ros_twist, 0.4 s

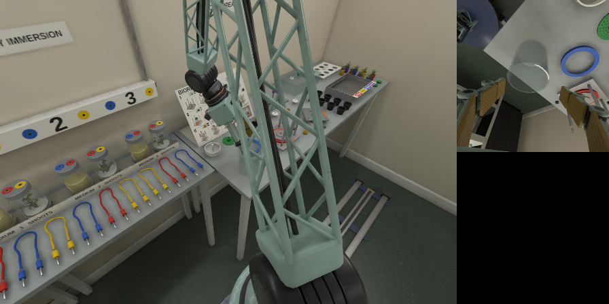R 474 -356 151, -40 -36 -84, 67 -75 0, 122. Base. Camera 41 155 738, 54 -48 -69, -67 -74 0

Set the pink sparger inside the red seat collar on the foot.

twist: {linear: {x: 0.176, y: -0.139, z: 0.016}, angular: {x: 0.32, y: -0.38, z: -0.03}}
gripper: {position: 0.072}
cmd_vel: {linear: {x: 0.000, y: 0.000}, angular: {z: 0.000}}
